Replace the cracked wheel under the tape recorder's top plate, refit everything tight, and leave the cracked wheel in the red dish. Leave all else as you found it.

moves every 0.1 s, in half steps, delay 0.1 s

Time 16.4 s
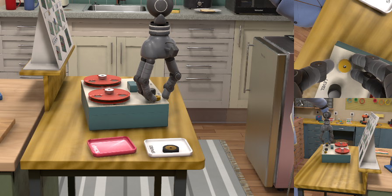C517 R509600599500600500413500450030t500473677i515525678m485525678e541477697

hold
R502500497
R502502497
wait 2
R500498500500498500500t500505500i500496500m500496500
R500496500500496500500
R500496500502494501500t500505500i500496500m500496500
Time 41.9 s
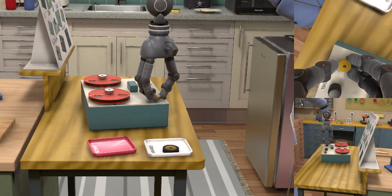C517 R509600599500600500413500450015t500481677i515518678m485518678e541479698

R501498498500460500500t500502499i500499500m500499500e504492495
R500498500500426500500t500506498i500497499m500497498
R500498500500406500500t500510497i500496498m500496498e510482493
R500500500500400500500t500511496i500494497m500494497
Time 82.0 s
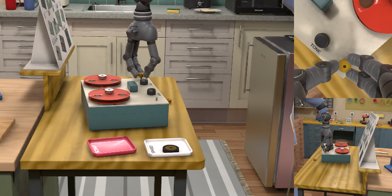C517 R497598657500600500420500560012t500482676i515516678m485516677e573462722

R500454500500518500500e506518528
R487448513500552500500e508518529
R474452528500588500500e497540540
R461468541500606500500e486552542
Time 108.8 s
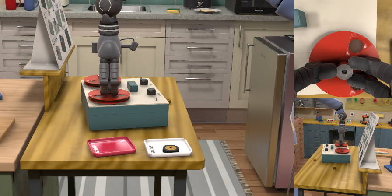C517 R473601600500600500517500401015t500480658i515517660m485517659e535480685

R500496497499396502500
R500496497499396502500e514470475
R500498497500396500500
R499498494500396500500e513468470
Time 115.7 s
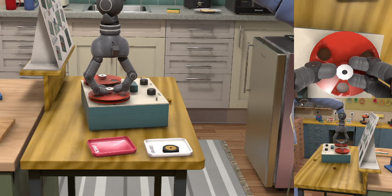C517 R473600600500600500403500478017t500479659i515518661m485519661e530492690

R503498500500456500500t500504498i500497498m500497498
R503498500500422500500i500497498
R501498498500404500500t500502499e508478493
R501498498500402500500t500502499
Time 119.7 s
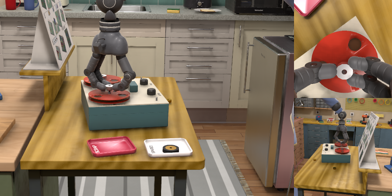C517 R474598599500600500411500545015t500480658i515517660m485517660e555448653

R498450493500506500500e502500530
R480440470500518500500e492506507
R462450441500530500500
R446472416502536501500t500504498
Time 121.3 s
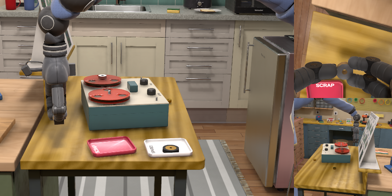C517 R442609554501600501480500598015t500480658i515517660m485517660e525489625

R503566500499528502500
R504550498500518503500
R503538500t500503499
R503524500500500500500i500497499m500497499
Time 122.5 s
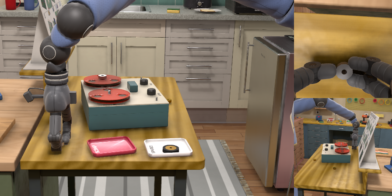C517 R442625554500600500497500600017t500478658i515517659m485518659e519501628

R502494501t500492502i500510501m500510501
R502474501500502500500t500488503i500513501m500513501
R503450500500512500500t500491501i500510501m500509501
R503426500500546500500t500498499i500504500m500504500
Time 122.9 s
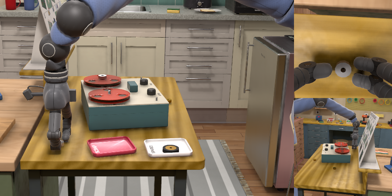C517 R442622554500600500498500600037t500469660i515528660m485528660e519500628

R503416500500582500500
R502410501502600501500i500499500m500499500
R500410503502604501500
R506412512500604500500
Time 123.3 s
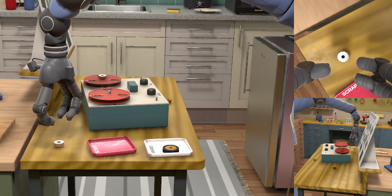C517 R442605554500600500553500585039t500469658i515530660m485530660e520496631

R512420530501604498500
R516440558501604498500
R521466574500604500500
R521486584500602500500
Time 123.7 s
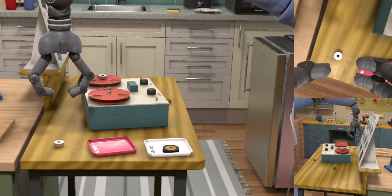C517 R445591562500600500597500525039t500469658i515530660m485530660e521494639

R523494585500598497500e496518590
R524498581500596497500e501512584
R523498578501596498500e508504579
R523498578501596498500e510504576
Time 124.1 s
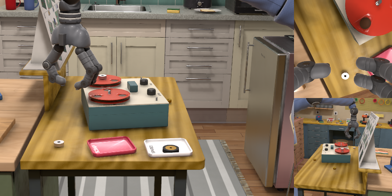C517 R449590580500600499589500455039t500469658i515530660m485530660e521496661

R524498581501598498500e514502577
R524498581501596498500e524484571
R523498578501594498500e526484565
R521496574500590500500e528478559
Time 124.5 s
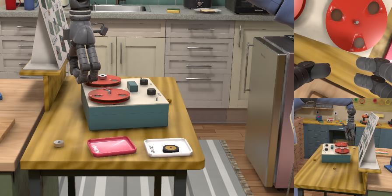C517 R453590598500600500539500408039t500469658i515530660m485530660e524495678

R521500574500590500500e527486561
R520496573500590500500e530480556
R523500575501592498500e529490558
R522496577501594498500e533482556
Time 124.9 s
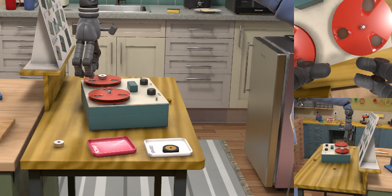C517 R457590614499600500475500403039t500469658i515530660m485530660e531490691

R522498577500594500500e532492560
R522498577500594500500e536486555
R523498575500596500500e533496556
R519494570500600500500e525510557
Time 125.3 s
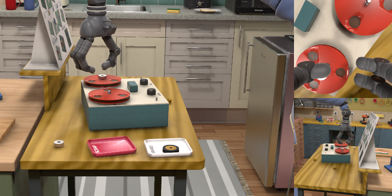C517 R461590631500600500419499441039t500469658i515530660m485530660e539487704

R518502559501592498500e523506543
R513506543501576498500e526474515
R509502522500550500500e521466499
R505496506502522501500e510480497
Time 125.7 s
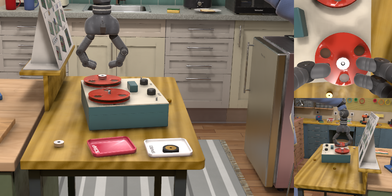C517 R464591642500600500400500498039t500469658i515530660m485530660e545485713

Re500498497
hold
Ri500499500m500499500
R501506498t500505500i500495500m500495500
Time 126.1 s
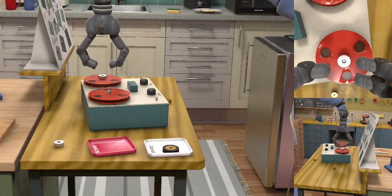C517 R464591643500600500400500503039t500469658i515530660m485529660e547482712

R504522498
R504534498
R501536498t500500499i500499500m500499500
R501530498t500501499i500498499m500498499
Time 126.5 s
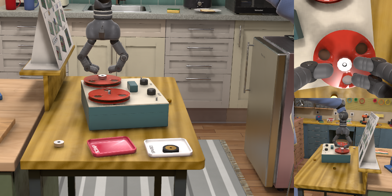C517 R465596643500600500400500503029t500473658i515525660m485525660e546484713

R502522497t500498500i500499500m500499500
R502512497t500501500i500497499m500498499
Rt500500501i500500501m500500501
Rt500501501
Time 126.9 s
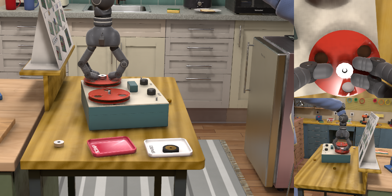C517 R465601643500600500400500503028t500473658i515524659m485524659e544487714

Rm500501501
Rt500501500i500500501m500500501
R501498498500498500500t500505500i500495500m500495500
R501498496500496500500
R501500496500494500500t500505500i500495500m500495500e496500495
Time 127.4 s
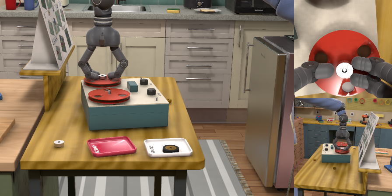C517 R465601643500600500400500502023t500476658i515522660m485521660e544487714

R501498496500492500500t500503500i500495500m500495500e499496494
R501498498500492500500t500498500i500500501m500495500
R501498498500492500500t500500499i500499499m500499499
R503500500500470500500t500503498i500497498m500498498
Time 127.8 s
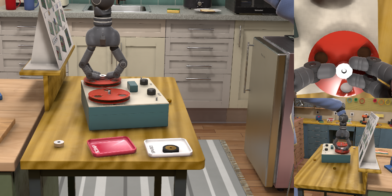C517 R464601643500600500400500497018t500477659i515518660m485517660e544486713

R503498500500432500500t500507496i500495497m500496497e502488491
R503498500500406500500t500505498i500496499m500497499
R500498500500398500500t500505498i500495498m500497499e505474481
R500496500500396500500t500506498i500494498m500496499
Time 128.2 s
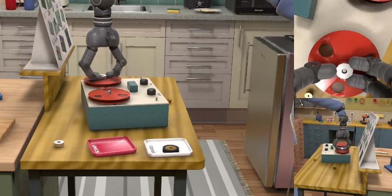C517 R464601643500600500414500449016t500479657i515518659m485517659e545484712

R500496500500396500500e505472476
R500498500500398500500t500507497i500493497m500495498
R500498500500398500500e505472474
R500498500500398500500i500492497
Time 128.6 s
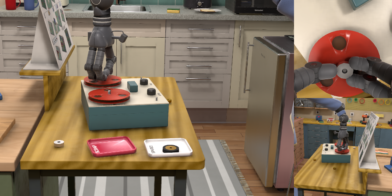C517 R464601643500600499472499404015t500480658i515518659m485516659e547477708

R498498499502396501500
R500498500500396500500e505472471
R500498500500396500500
R498498499500394500500e507470465
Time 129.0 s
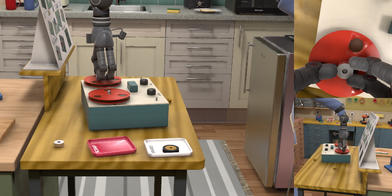C517 R463601643500600500545499411015t500480657i515518660m485517659e549471702

R498498499500392500500
R500498497500392500500e508470460
R501498498499392502500
R501498498499392502500e508472460
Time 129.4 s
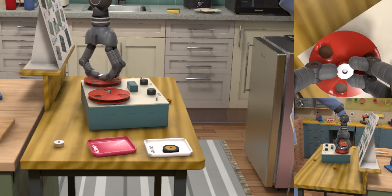C517 R463601642501600500595499468015t500480657i515518660m485517659e551464694

R501498498499392502500
R500498497500392500500
R501498498500396500500e502486471
R501498498499400502500e500494487
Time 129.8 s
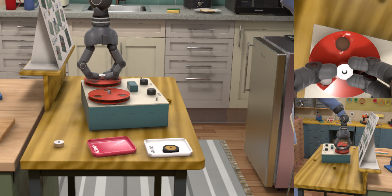C517 R463601642501600500590499544014t500480657i515517659m485517659e553457685

R501498498499402502500e497502500
R501498498500402500500e496506502
R501498498500402500500e496506502
R501498498500402500500e496506502
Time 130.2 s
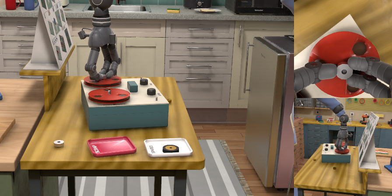C517 R464601642500600500539500592014t500480658i515517659m485516659e554456683

R501498498500402500500e495504504
R501498498500402500500e495506504
R503498500498402499500e496506505
R503498500498402499500e496506505
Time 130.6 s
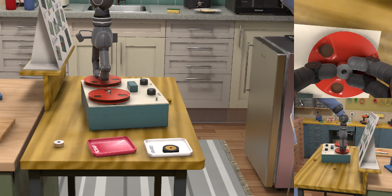C517 R464601642500600501469499595014t500480658i515517659m485516659e554455683

R503498500500410500500e496506505
R501498498500444500500
hold
hold
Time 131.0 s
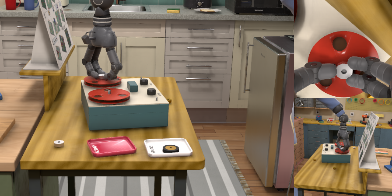C517 R464601642500600500426500568014t500479658i515517659m485516659e554455683

Rt500506498i500495498
R502498497500504500500t500503499i500497499m500498499e492512514
R502498497500506500500t500499500i500500501m500501500e490518523
R501500498500508500500t500498500i500501500m500501500e489520524
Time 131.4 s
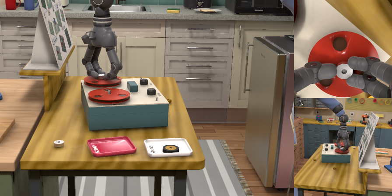C517 R464601642500600500427500569015t500479658i515517660m485516659e554456684

R502500497500514500500t500497500i500503500m500503500e488526529
R501498496500548500500t500497500i500504500m500504500e483538542
R501496496500586500500t500496500i500505500m500504500
R500496497500606500500t500498500m500503500
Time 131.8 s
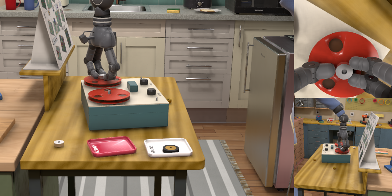C517 R464601642500600500446500584022t500475658i515520660m485520659e552460691

R498496496502608501500
R498498496503606500500i500502500m500502500
R498498496501604498500m500502500
R500498497500604500500e485536526
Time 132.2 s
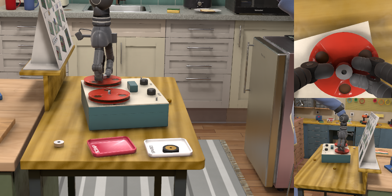C517 R464601642500600500521500598026t500474658i515523660m485522660e549468699

R500498500502604501500
R500496500502604501500
R501498498500604500500
R500498500500604500500e487536523
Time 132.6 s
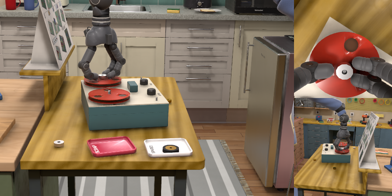C517 R463601642500600500582500557027t500474658i515524660m485524660e547475705

R500498500500604500500
R501496498500604500500
R503498500500602500500e488532516
R503498500501602498500
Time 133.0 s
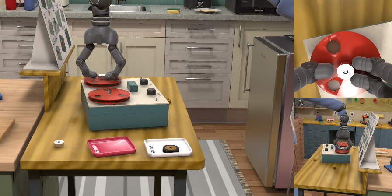C517 R463601643500600499599500485027t500474658i515524660m485524660e545482710

R501496498503604500500
R503498500502604501500
R504498501500604500500e492530517
R504498501500602500500
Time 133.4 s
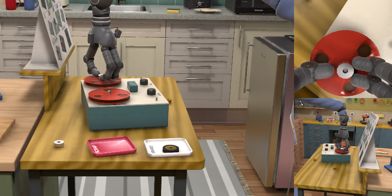C517 R463601643500600500562500421027t500474658i515524660m485524660e544488714

R504498498500600500500
R504498495500600500500e490530510
R502498497500600500500
R504496498500600500500
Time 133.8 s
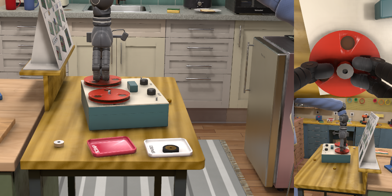C517 R464601643500600500493500400027t500474658i515524660m485524660e542494717

R505498496500600500500e493526510
R505498496500598500500
R504496495501596498500e495504496
R504498495501594498500e499490492
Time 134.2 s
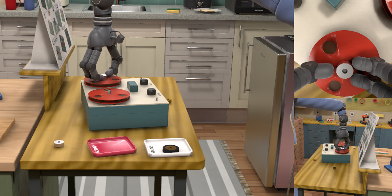C517 R464601643500600500429499429027t500474658i515524660m485524660e541498719

R502498494502592501500
R501498496502594501500e495516504
R501500498500588500500
R502498497500556500500
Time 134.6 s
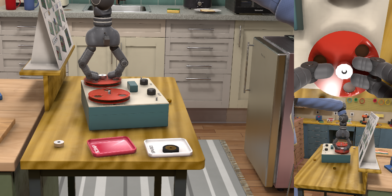C517 R464601643500600500401500489027t500474658i515524660m485524660e541498718

hold
hold
hold
hold
R500498497500496500500t500506501i500496501m500496501e502492497
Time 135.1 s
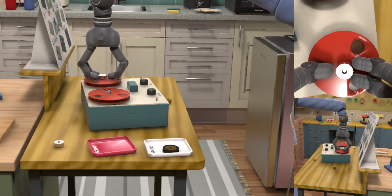C517 R465601643500600500400500506027t500474658i515524659m485524660e540500719

R500498497500494500500e505482494
R502498497500494500500i500496500m500496500e505480494
R502498497500494500500t500498500i500495500m500495500e504486495
R501498498500492500500i500495500m500495500
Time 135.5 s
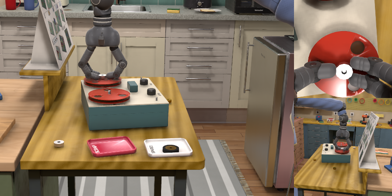C517 R465601642500600500400500502019t500479659i515520660m485520660e541496717

R501498498500486500500i500495500m500501500e496514505
R503498500500456500500t500502499i500500499m500499499
R503498500500422500500t500504498i500499498m500498498
R503498500500404500500t500506497i500497498m500496498e506482495
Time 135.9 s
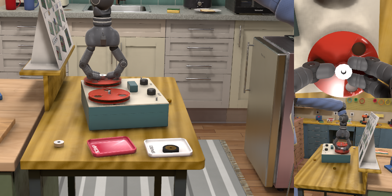C517 R464601643500600500401500487019t500476659i515517660m485518660e541496718

R503498500500402500500t500505498
R502496501500402500500i500495499m500496499e506476489
R500496500500400500500t500504499i500495498
R500498500500400500500e505478486
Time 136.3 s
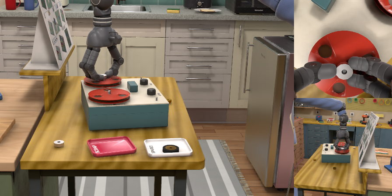C517 R464601643500600500433500426016t500479658i515518660m485517659e543491716

R500498500500398500500
R498498499500398500500e505476484
R498498499500398500500
R498498499500398500500e506474482
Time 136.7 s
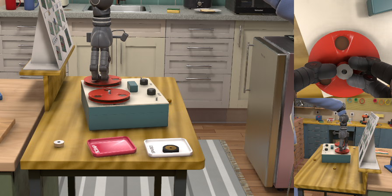C517 R464601643501600500500500400015t500479658i515517660m485517659e544486713

R498498499500396500500
R498498499500396500500
R498498499499396502500e506472479
R500498497499396502500
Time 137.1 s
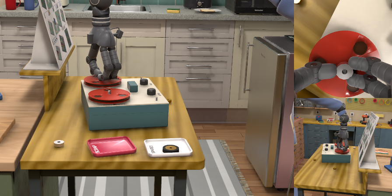C517 R463601643501600500568500427015t500480658i515518660m485517660e546480708

R500498497500396500500
R500498497500398500500m500496498e505474471
R500498497500396500500
R501498496499394502500
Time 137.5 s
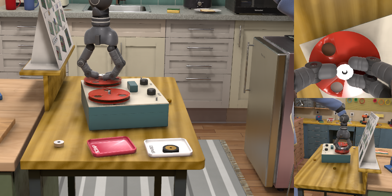C517 R463601642501600500600499493015t500480658i515518660m485517660e548473703

R501498496499392502500e507470468
R501498496500392500500
R501498496500390500500
R502498497500390500500e508472463
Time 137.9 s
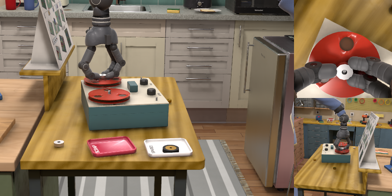C517 R464601642500600500576500565015t500480658i515517659m485517659e550466696

R502498497500392500500
R502498497500392500500e509470459
R502498497498394499500
R504498498498398499500
